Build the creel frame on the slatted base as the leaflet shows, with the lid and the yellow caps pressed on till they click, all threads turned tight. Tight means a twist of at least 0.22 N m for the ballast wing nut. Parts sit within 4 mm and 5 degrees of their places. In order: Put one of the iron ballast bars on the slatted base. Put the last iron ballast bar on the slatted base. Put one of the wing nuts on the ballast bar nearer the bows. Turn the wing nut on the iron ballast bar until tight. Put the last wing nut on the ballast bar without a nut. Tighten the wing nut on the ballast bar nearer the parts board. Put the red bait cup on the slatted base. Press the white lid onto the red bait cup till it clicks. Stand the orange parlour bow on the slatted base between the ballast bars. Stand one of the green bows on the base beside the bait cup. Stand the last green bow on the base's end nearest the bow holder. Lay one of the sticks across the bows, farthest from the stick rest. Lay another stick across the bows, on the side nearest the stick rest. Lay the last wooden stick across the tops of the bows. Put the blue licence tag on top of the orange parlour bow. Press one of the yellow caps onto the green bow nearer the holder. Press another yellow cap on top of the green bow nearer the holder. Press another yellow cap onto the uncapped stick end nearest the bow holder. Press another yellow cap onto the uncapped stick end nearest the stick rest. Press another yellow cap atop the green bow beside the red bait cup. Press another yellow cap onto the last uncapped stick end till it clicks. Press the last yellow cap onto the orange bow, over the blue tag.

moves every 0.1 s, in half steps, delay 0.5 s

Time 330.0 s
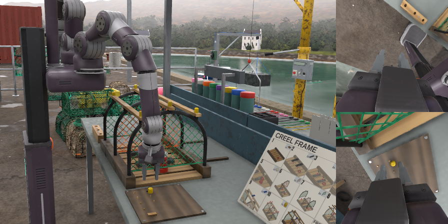C512 R488631555497597524599500513036e475509555 L348532748500600500564500423040e376435698

R501504502499500498464
hold
hold
R498498501
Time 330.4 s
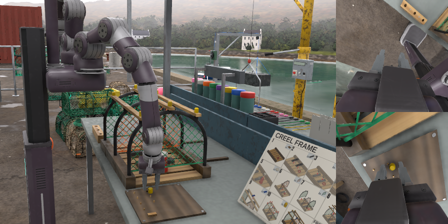C512 R489640555496597524599500513036e475518555 L348532747500600500564500423040e376435698

hold
hold
hold
R500480500
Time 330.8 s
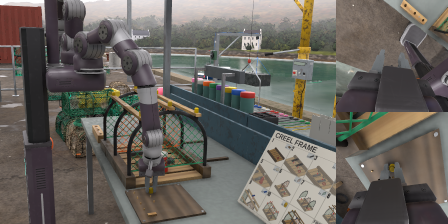C512 R489642555497597524599500513017e475520555 L348532748500600500564500423040e376435698

R501456502
R501428502
R500406506501500502500
R499388509
R499378511
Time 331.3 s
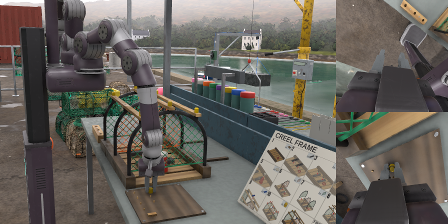C512 R489641555497597524599500513017e474520555 L348532747500600500564500423040e376435698

R499372511
R499372511
R498374511
R500374513501500502500
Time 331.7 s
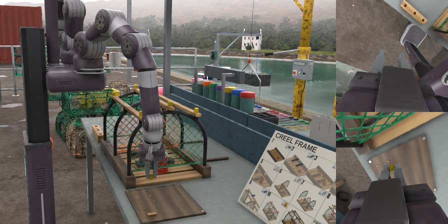C512 R489625556498597524599499512017e474506556 L348532747500600500564500423040e376435698

R500370513
R499374515
R500376525
R500382542
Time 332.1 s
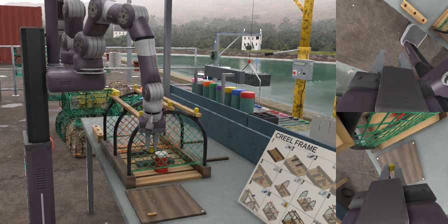C512 R489598558498597523599499512017e471481561 L348532748500600500564500423040e376435698

R497404571
R493428596
R493456615503500501500
R494480623e482472557 Le500502500
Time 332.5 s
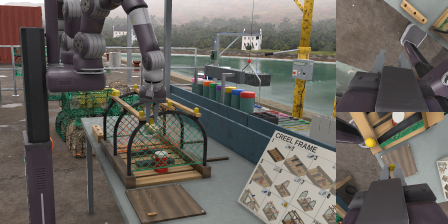C512 R489571561498597523599500512017e462459569 L348532748500600500564500423040e376435698

R493494625e494478551 Le500504500
R493498627
R493500627
R493498627
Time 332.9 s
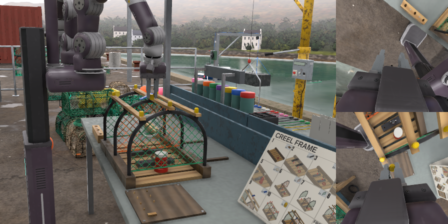C512 R488553577497597522599500512017e452445584 L348532748500600500564500423040e376435698

R491498628
R493498625
R493500621503502501500
R494502610
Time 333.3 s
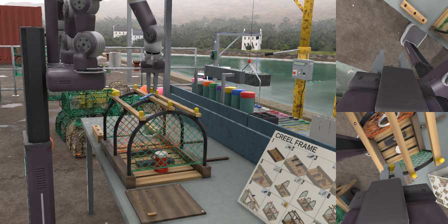C512 R486552604497597522599500512017e449440596 L348532748500600500564500423040e376435698

R497512582
R499524551
R499522522
R499514504
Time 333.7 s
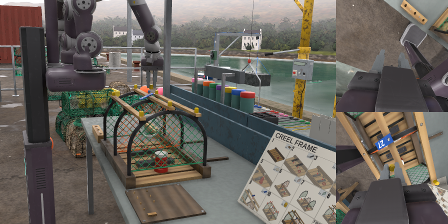C512 R485552631497597522599500512017e448439606 L348533748500600500564500423040e376435698

R502504499
hold
hold
hold
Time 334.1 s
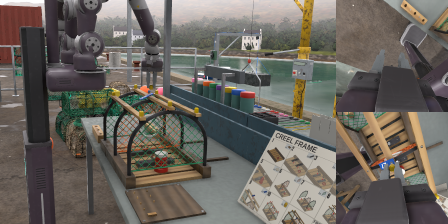C512 R484555646496597523599501511017e451441615 L348533748500600500564500423040e376435698

hold
hold
R501500497
hold
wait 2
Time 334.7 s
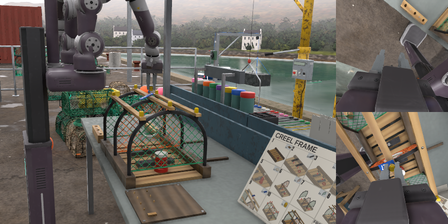C512 R484556646497597524599501511017e452443616 L348533748500600500564500423040e376435698

R497502499
R496506499
R496508499501500497500
R496508499
R497510499
R499510498
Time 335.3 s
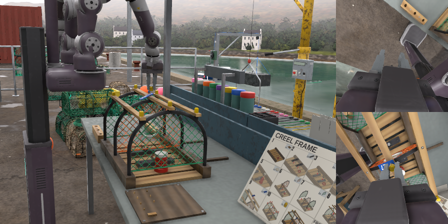C512 R484557646497597524599501511017e452443616 L348533748500600500564500423040e376435698

R500510500
R500510500
R499510498
hold
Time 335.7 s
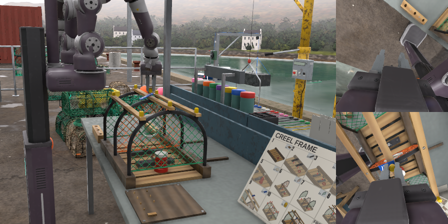C512 R483558647498597524599499511017e452443616 L348533748500600500564500423040e376435698

hold
R499500498
hold
R502504499
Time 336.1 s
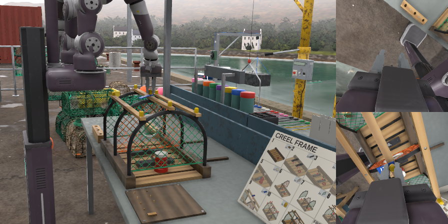C512 R483561647498597524599499511017e453445617 L348533748500600500564500423040e376435698

R502510499501500502500
R502514499
R502518499
R502520499
hold
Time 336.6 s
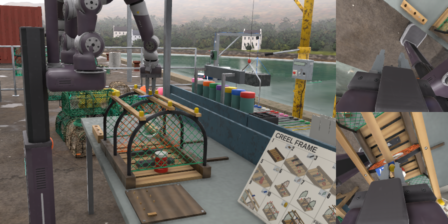C512 R483561647498597524599499511017e454445617 L348533748500600500564500423040e376435698

R502514499
R502508499
R502504499
R502500499498500501515
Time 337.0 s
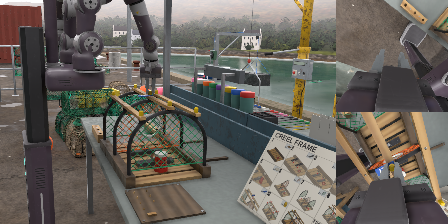C512 R483562647498597525599500511017e454446617 L347533748500600500564500423040e376435698

hold
hold
R499498498
hold
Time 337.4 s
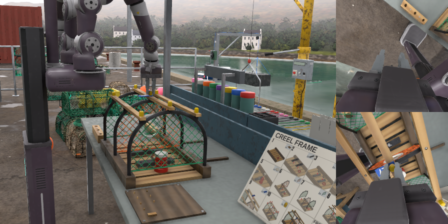C512 R483562647497597525599500511017e454446617 L348533748500600500564500423040e376435698

hold
hold
R502480499
R502458499500500500528
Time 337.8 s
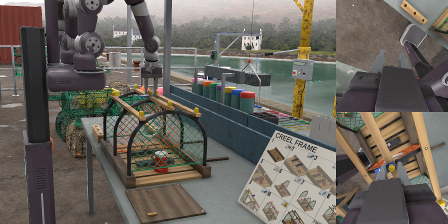C512 R483562647497597524599500511032e454446617 L348533748500600500564500423040e376435698

R499434496494500500500
R498416494485498499500
R500412494476498498500
R502418493472500497500
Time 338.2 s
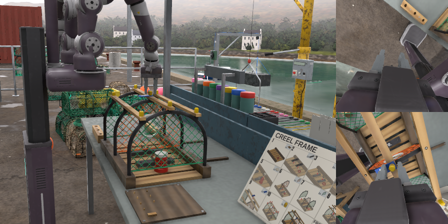C512 R483561647497597524599500511032e454446617 L348533748500600500564500423040e376435698

R504436492473500497500
R504456492480500498500
R502478495
R501492497
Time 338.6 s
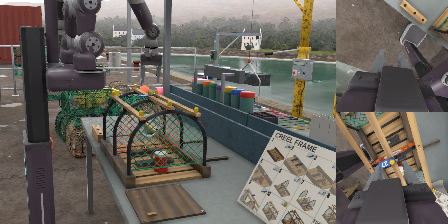C512 R483546646498598517599500512060e447438614 L348533748500600500564500423040e376435698

hold
hold
hold
hold
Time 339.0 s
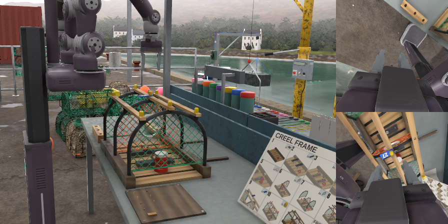C512 R483534645500600501599500511060e440433613 L348533748500600500564500423040e376435698

hold
hold
hold
hold
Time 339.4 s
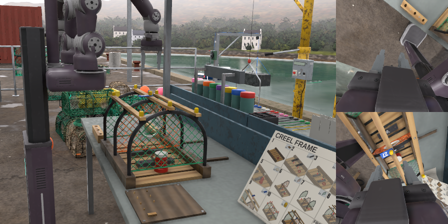C512 R483533645500600501599500512060e440433613 L348533748500600500564500423040e376435698

hold
hold
hold
hold
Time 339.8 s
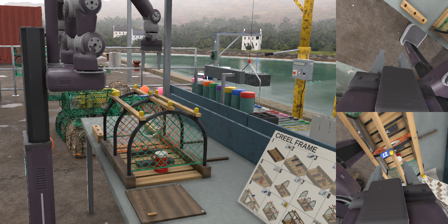C512 R483534645500600501599500512060e440433613 L348533748500600500564500423040e376435698

done
